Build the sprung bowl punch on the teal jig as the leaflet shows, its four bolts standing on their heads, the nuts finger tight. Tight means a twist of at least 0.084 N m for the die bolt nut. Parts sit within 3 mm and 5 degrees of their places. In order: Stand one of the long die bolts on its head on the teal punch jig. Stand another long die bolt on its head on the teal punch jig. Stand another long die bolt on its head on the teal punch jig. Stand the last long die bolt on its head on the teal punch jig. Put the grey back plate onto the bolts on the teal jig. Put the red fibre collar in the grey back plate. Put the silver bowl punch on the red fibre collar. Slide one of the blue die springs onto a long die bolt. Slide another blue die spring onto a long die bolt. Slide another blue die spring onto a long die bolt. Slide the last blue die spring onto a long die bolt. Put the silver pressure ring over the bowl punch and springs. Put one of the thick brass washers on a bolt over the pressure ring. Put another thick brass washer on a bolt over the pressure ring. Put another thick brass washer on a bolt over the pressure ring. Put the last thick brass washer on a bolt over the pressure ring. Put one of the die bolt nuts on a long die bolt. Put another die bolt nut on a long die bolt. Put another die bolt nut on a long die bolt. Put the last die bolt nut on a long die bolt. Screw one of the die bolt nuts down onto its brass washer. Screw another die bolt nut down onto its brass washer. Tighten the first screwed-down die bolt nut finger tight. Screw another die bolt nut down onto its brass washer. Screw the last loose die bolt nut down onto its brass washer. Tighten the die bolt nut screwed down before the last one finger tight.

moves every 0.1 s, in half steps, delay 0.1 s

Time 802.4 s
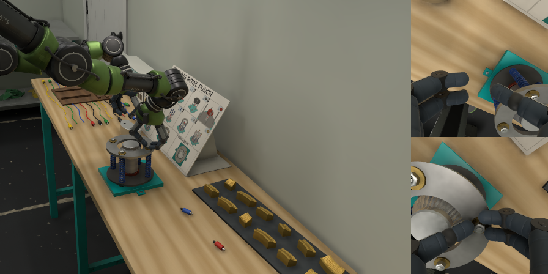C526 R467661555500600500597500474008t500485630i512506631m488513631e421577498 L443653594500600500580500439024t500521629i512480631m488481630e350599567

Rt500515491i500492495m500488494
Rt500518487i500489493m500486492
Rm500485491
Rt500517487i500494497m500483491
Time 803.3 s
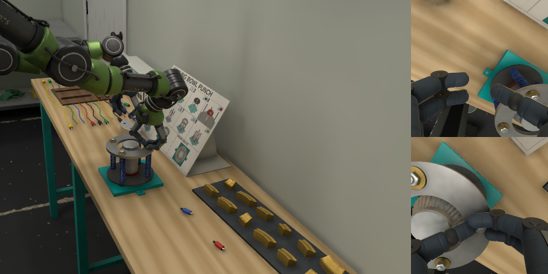C526 R467661555500600500597500474000t500488629i512497625m488513631e420577498 L443653594500600500580500439024t500521629i512480631m488481630e350599567

hold
Rt500514491m500482489
R498496498
hold
Rt500514491i500496498m500482488
R500498498500524500500
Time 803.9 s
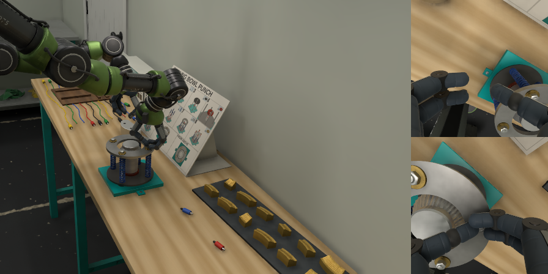C526 R467661555500600500597500474000t500491627i512498625m488512632e420578498 L443653594500600500580500439024t500521629i512480631m488481630e350599567

R501500496500564500500
R503500493500604500500
R503500491502626500500
R503498491502610500500
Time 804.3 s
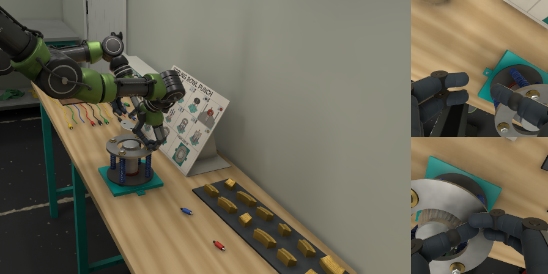C526 R468661554501600499574499432000t500491627i512497625m488512632e413587490 L442653594500600500580500439024t500521629i512480631m488481630e350599567

R501498494502570500500t500514492m500481487
hold
hold
hold
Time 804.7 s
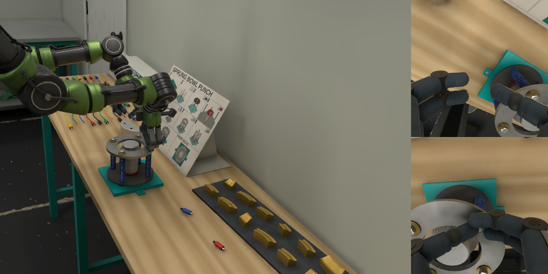C526 R468661554500600500550500414000t500491628i512498626m488512632e409592486 L443653594500600500580500439024t500521629i512480631m488481630e350599568

Ri500495497m500480486
Rt500511494i500496498m500484490
Rt500504498i500499499m500494497
Rt500499500i500501500m500501500
Rt500498500i500502500m500503500
Rt500496500i500504500m500504500
Rt500496500i500505500m500505500
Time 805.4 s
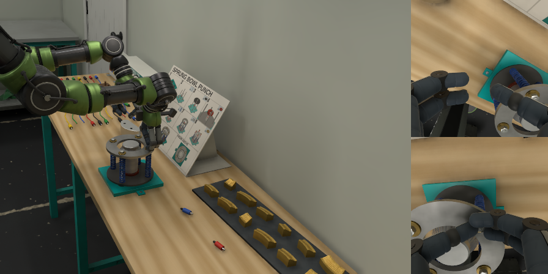C526 R468661554501600500550500413000t500489628i512499626m488513632e409592486 L443653594500600500580500439024t500521629i512480631m488481630e350599567

Rt500488501i500514502m500508499
R498500498t500487501i500517504m500506499
Rt500490501i500515504
Rt500499501
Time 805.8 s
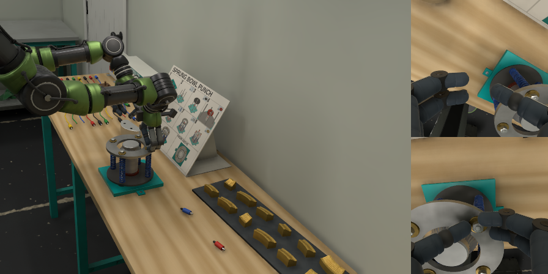C526 R468661554501600500550500413022t500477629i512513629m488520631e409592486 L443653594500600500580500439024t500521629i512480631m488481630e350599567

Ri500505501m500500499
Rt500503500
hold
hold
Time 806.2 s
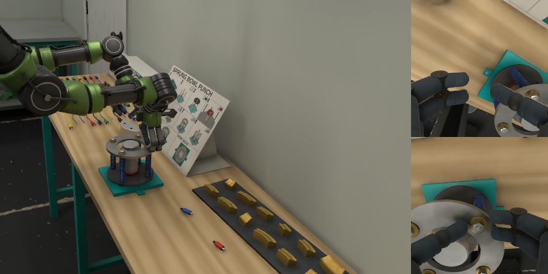C526 R468661554501600500550500413025t500478629i512520630m488520630e409592486 L443653594500600500580500439024t500521629i512480631m488481630e350599567

hold
hold
hold
R498500498
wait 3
R498498500500492500500
R498498500500484500500
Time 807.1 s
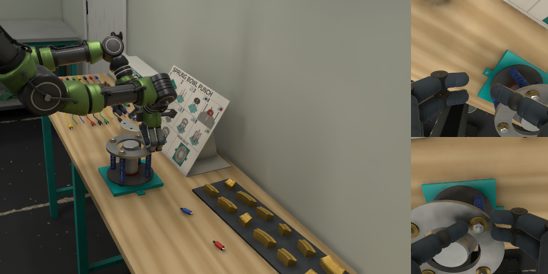C526 R468661554501600500551500414025t500478629i512520630m488520630e409592486 L443653594500600500580500439024t500521629i512480631m488481630e350599567

R498498500500472500500
R496498501500460500500
R496498501500448500500
R496498501500438500500
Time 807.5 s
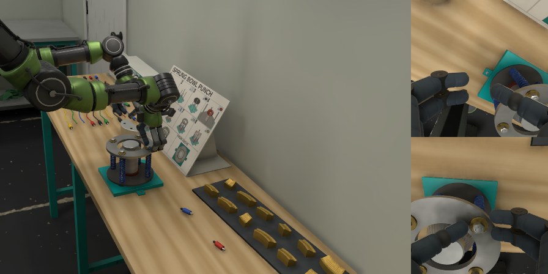C526 R468661554501600500568499426025t500478629i512520630m488520630e412589489 L443653594500600500580500439024t500521629i512480631m488481630e350599567

R496498501500434500500
R496496501500434500500
R494496501500442500500
R496496501500452500500
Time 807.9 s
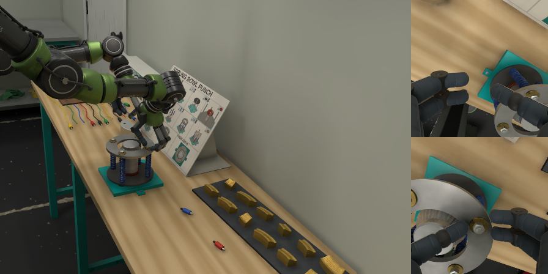C526 R468661555501600500590499457025t500478629i512520630m488520630e418582495 L443653594500600500580500439024t500521629i512480631m488481630e350599567

R496498499498464500500
R498498498498476500500
R495498497500486500500
hold
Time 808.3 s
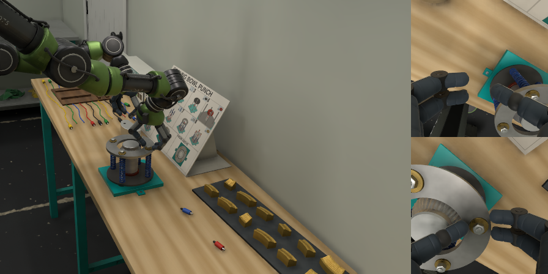C526 R468661555501600500596499473025t500478629i512520630m488520630e421577498 L443653594500600500580500439024t500521629i512480631m488481630e350599567

hold
R498496498500500500500
hold
hold
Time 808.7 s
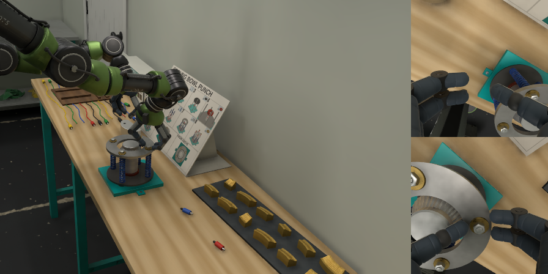C526 R468661555500600500597500474025t500478629i512520630m488520630e421577498 L443653594500600500580500439024t500521629i512480631m488481630e350599567

hold
Rt500505500i500495500m500495500
hold
Rt500505500
Rt500505500i500495500m500495500
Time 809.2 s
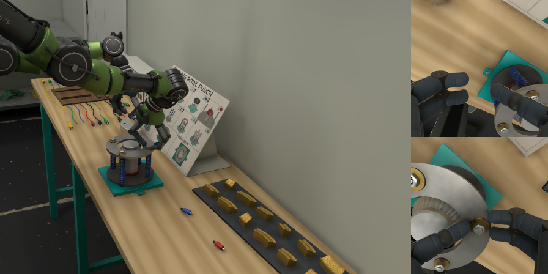C526 R468661555500600500597500474017t500483629i512516630m488516630e421577498 L443653594500600500580500439024t500521629i512480631m488481630e350599567

Rt500505500i500495500m500495500
Rt500505500
Rt500499500i500495500m500495500
R497498496i500495500m500501500
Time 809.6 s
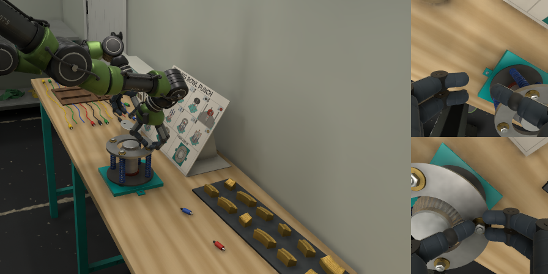C526 R468661555500600500597500474008t500487630i512511630m488513631e421577498 L443653594500600500580500439024t500521629i512480631m488481630e350599567

Rm500501500
Ri500495500
Rt500507496i500497497m500494497
Rt500514491i500493494m500488494
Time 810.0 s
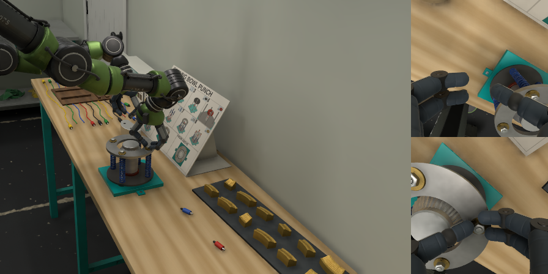C526 R468661555500600500597500474007t500485629i512506630m488513631e421577498 L443653594500600500580500439024t500521629i512480631m488481630e350599567

Rt500514491i500493495m500488494
Rt500512492i500496497
Rt500513491i500497499
Rt500514491m500487494
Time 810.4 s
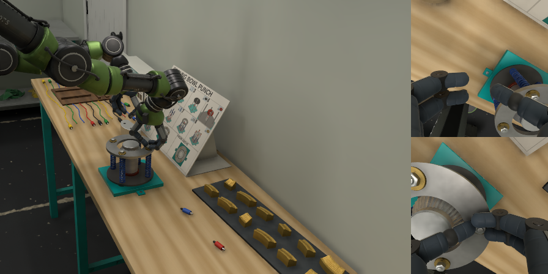C526 R467661555501600500597500474002t500487629i512500625m488512630e420577498 L443653594500600500580500439024t500521629i512480631m488481630e350599567

Rt500515490i500498499m500486493
Rt500516489i500497499m500485492
Rt500517488i500497498m500484491
Ri500497498m500483491
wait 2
R499494496
hold
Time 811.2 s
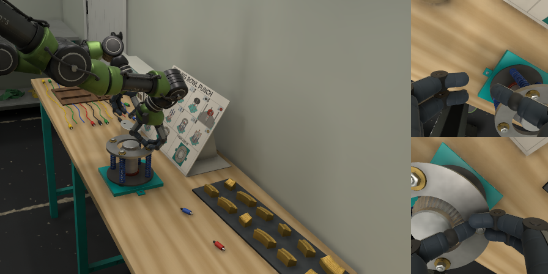C526 R467661555501600500597499474001t500487629i512498625m488512631e420578498 L443653594500600500580500439024t500521629i512480631m488481630e350599567

hold
Rt500514491i500496498m500483489
hold
Rm500482489
hold
R499498496500518500500
R501500496500550500500
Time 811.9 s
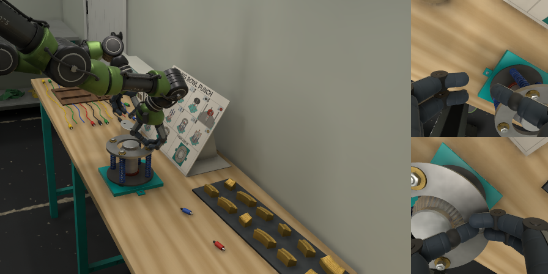C526 R468661555501600500596500474000t500491627i512498625m488511632e420578497 L443653594500600500580500439024t500521629i512480631m488481630e350599567

R501500494500580500500
R501500494500598500500
R501500494500586500500t500514492m500481488
R499500494502554502500
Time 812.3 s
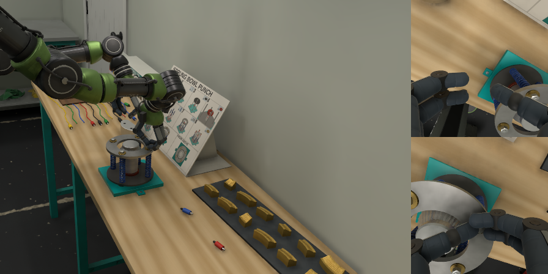C526 R468661555501600499576499435000t500491627i512498625m488511632e413587490 L443653594500600500580500439024t500521629i512480631m488481630e350599567

hold
Ri500495497m500480486
R497500496500502500500
hold
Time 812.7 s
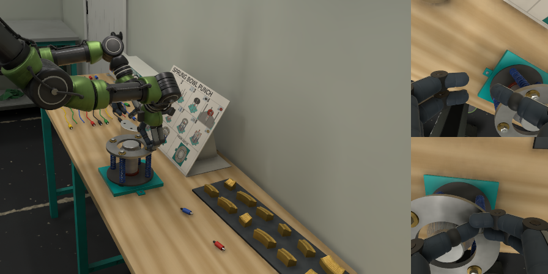C526 R468661554500600500564500423000t500491628i512498626m488512632e412589488 L443653594500600500580500439024t500521629i512480631m488481630e350599567

hold
Rt500511494i500496498m500484490
Rt500504498i500499499m500494497
Rt500499500i500501500m500501500
Rt500498500i500502500m500502500
Rt500496500i500504500m500504500
Rt500495500i500505500m500505500
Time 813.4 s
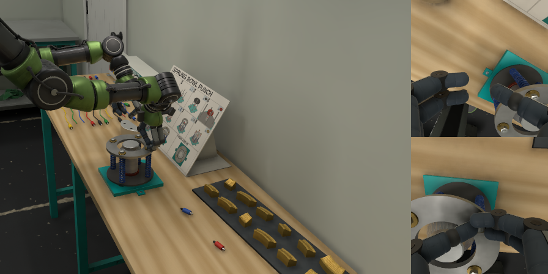C526 R468661554500600500564500423000t500489627i512500626m488513632e412589488 L443653594500600500580500439024t500521629i512480631m488481630e350599567

R498500498t500487501i500516503m500508499
Rt500486502i500517504m500506499
Rt500492502i500514504
Rt500500501i500508502
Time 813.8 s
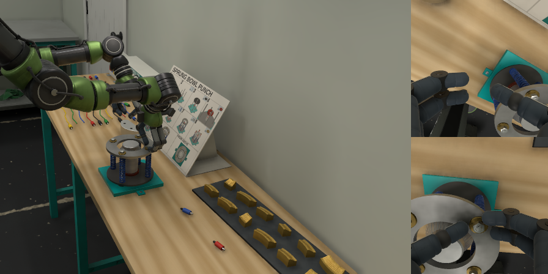C526 R468661554500600500564500423025t500476629i512516629m488520631e412589488 L443653594500600500580500439024t500521629i512480631m488481630e350599567

hold
Ri500502501
hold
Rm500499500
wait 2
R498498498500496500500
R498498498500494500500
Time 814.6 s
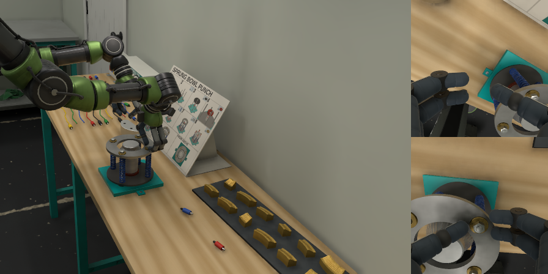C526 R468661554500600500564500423024t500479629i512519631m488520631e412589488 L443653594500600500580500439024t500521629i512480631m488481630e350599567

R500498498500492500500
R500498500500492498500
hold
hold
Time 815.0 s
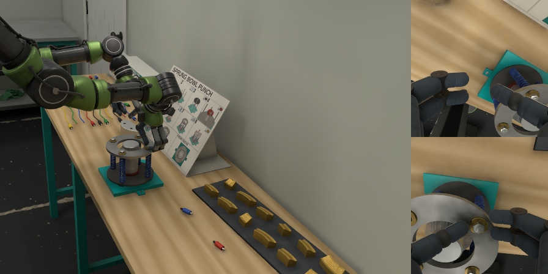C526 R468661554500600500568500426024t500479629i512519631m488520631e412588489 L443653594500600500580500439024t500521629i512480631m488481630e350599567

hold
Rt500504500i500496500m500495500
Rt500505500i500495500
Rt500505500i500495500m500494500
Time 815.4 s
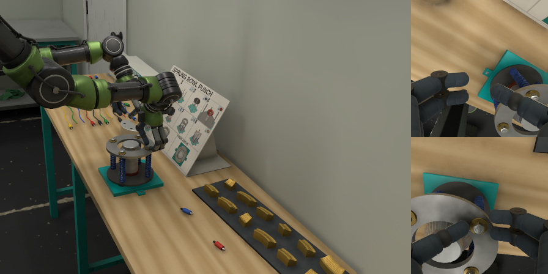C526 R468661554501600500568499427018t500481629i512517631m488517631e412588489 L443653594500600500580500439024t500521629i512480631m488481630e350599567

Rt500505500i500495500m500494500
Rt500505500i500495500m500494500
Rt500505500i500495500m500494500
Rt500500499i500495500m500499500
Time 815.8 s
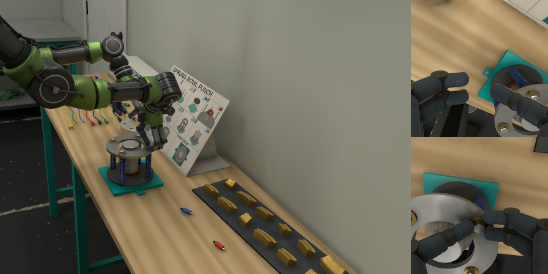C526 R468661554501600500568499427009t500485630i512511631m488511632e412588489 L443653594500600500580500439024t500521629i512480631m488481630e350599567

R497500496t500499499i500495500m500500499
Ri500495500
Rt500505498i500498499m500496498
R498498498t500512493i500495495m500491495
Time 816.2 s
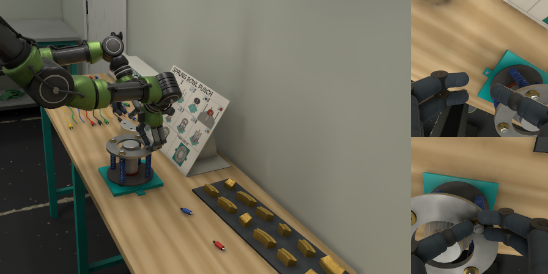C526 R468661554501600500568499427007t500485629i512506631m488511631e412588489 L443653594500600500580500439024t500521629i512480631m488481630e350599567

Rt500518488i500491492m500486492
Rt500518487i500490493m500485491
Ri500493496m500484491
Ri500497499
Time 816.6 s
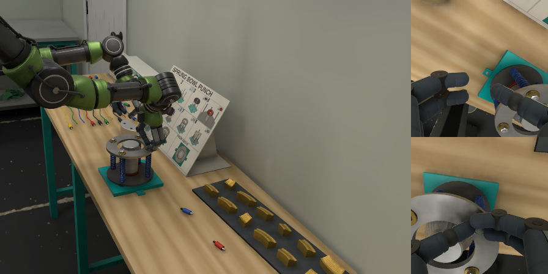C526 R468661554501600500568499427001t500487629i512498624m488512631e412588489 L443653594500600500580500439024t500521629i512480631m488481630e350599567

Rt500518487i500498500m500483490
hold
hold
R499496496
R499494496
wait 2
Rt500514491i500497499m500482490
